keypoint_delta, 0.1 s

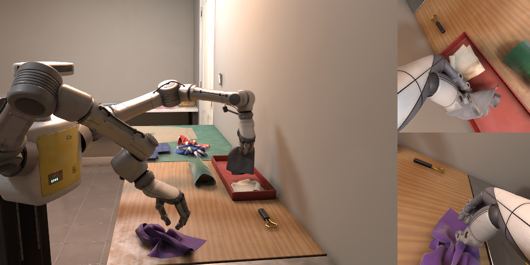R -73 497 1030, 12 99 11, 96 -9 -25, 22, tips 15 31 134, 25 69 135, 7 70 135, -12 70 131. L 199 419 1577, 1 88 47, -12 -47 87, 0, tips 17 -39 134, 26 -51 135, 8 -53 136, -11 -52 132. Base. Camera 571, 0 21 98, 100 -1 0

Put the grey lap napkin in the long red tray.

R500500500496501501504500499t500500500m500501500r500500500 L508523498487499500487499500t504469486i493517492m497510494 B500500500
